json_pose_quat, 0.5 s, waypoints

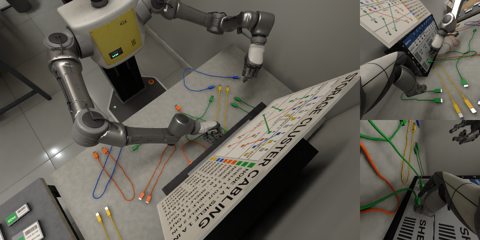R 750 75 66, 73 6 -68, -1 100 7, 14, tips 15 29 134, 16 71 135, 7 46 71, -11 46 64. L 622 350 192, 13 -22 -97, -66 71 -25, 14, tips 15 -29 134, 16 -73 135, 7 -47 80, -11 -44 71. Base. Camera 830 -220 941, -29 24 -93, 65 76 -1
{"right": {"position": [0.750, 0.075, 0.066], "rotation": [0.397, 0.009, 0.917, 0.036], "gripper": 0.014, "thumb": [0.015, 0.029, 0.134], "index": [0.016, 0.071, 0.135], "middle": [0.007, 0.046, 0.071], "ring": [-0.011, 0.046, 0.064]}, "left": {"position": [0.622, 0.350, 0.192], "rotation": [0.022, -0.361, 0.923, -0.127], "gripper": 0.014, "thumb": [0.015, -0.029, 0.134], "index": [0.016, -0.073, 0.135], "middle": [0.007, -0.047, 0.080], "ring": [-0.011, -0.044, 0.071]}, "base": [0.000, 0.000, 0.000]}

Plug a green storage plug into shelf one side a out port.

{"right": {"position": [0.676, 0.046, 0.115], "rotation": [0.335, 0.032, 0.941, 0.044], "gripper": 0.011, "thumb": [0.015, 0.030, 0.134], "index": [0.016, 0.070, 0.136], "middle": [0.007, 0.046, 0.078], "ring": [-0.011, 0.044, 0.071]}, "left": {"gripper": 0.015, "index": [0.016, -0.072, 0.135]}}
